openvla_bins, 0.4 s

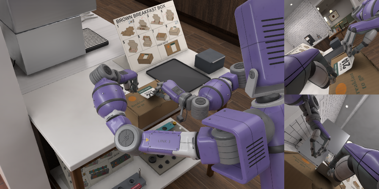R 66 -5 1346, -50 14 86, -47 -87 -13, 0, tips 15 44 123, 21 53 125, 4 52 126, -12 45 120. L -36 -19 1353, 21 61 76, -62 69 -38, 0, tips 14 -42 123, 22 -51 126, 4 -50 125, -13 -51 122. Base. Camera 1783, -2 -80 -60

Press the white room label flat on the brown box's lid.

128 128 128 128 128 128 0 128 128 128 128 128 128 128 128 127 128 128 128 155 120 152 128 128 128 0 128 128 128 128 128 128 128 128 128 128 128 128 128 128 128
